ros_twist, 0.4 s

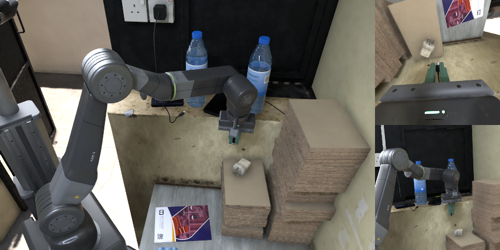R 209 563 335, -12 13 -98, -75 -67 0, 10. Camera 680 -18 1013, -60 48 -64, 63 78 -1

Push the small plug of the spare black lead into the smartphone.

twist: {linear: {x: -0.001, y: 0.000, z: -0.001}, angular: {x: 0.00, y: 0.00, z: 0.00}}
gripper: {position: 0.018}
